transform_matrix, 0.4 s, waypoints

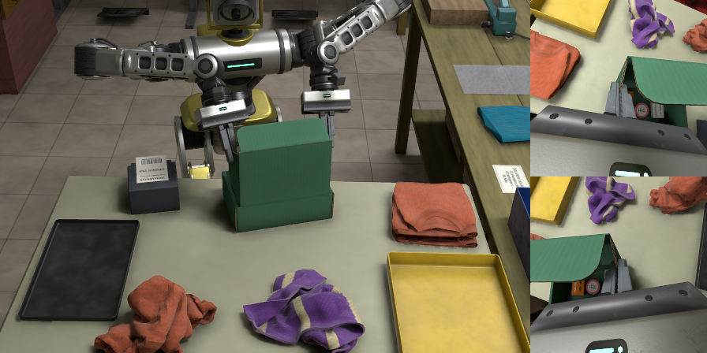R 530 -105 989, 64 12 -76, 18 -98 0, 2. L 524 123 990, 64 -9 -76, -14 -99 0, 2. Base. Camera 1912 -350 1916, -80 19 -57, 23 97 0
right matrix: 0.748 0.185 0.637 0.530 0.143 -0.983 0.117 -0.105 0.648 0.004 -0.762 0.989; gripper: 0.002
left matrix: 0.756 -0.137 0.641 0.524 -0.107 -0.991 -0.086 0.123 0.646 -0.003 -0.763 0.990; gripper: 0.002
base: 0.000 0.000 0.000

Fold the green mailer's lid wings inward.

right matrix: 0.632 -0.008 0.775 0.516 -0.012 -1.000 -0.001 -0.098 0.775 -0.008 -0.632 0.978; gripper: 0.000
left matrix: 0.634 0.059 0.771 0.511 0.043 -0.998 0.041 0.116 0.772 0.007 -0.635 0.978; gripper: 0.000
